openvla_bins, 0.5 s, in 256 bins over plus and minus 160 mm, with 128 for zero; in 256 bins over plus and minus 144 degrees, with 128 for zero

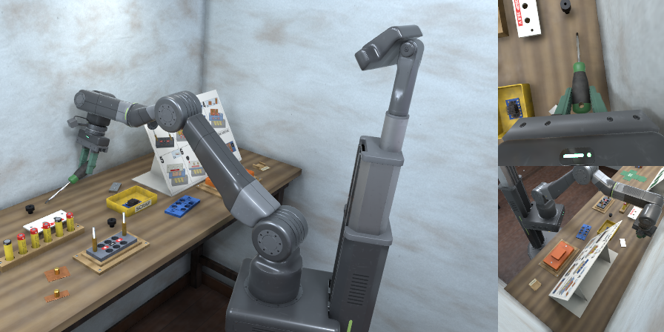R -543 8 1547, -29 95 13, -78 -31 54, 32. Base. Camera 1587, 8 -91 -41

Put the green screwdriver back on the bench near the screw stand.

133 163 156 131 129 126 60 128 128 128
